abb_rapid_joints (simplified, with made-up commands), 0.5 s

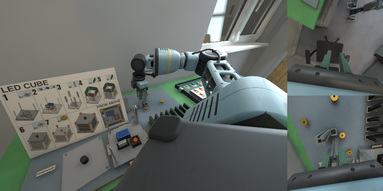R joints -33 105 63 107 96 -86 -33, 460 -437 909, 0 0 -100, -90 45 0, 19. L joints 149 78 -82 122 116 -116 126, 347 381 1083, 0 0 -100, -97 25 0, 26. Torso joints 364. Base. Head -55 38. Camera 179 -71 1277, 45 -65 -62, -82 -57 0
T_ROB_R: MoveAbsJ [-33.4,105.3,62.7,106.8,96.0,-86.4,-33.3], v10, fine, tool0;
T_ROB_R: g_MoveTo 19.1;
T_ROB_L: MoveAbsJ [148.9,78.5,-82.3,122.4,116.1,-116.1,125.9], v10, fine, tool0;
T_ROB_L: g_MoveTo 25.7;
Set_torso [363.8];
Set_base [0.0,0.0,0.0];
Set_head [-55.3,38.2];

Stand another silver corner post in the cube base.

T_ROB_R: MoveAbsJ [-22.8,108.1,66.0,102.8,103.2,-98.8,-34.0], v200, fine, tool0;
T_ROB_R: g_MoveTo 0.0;
Set_base [0.0,-0.1,0.0];
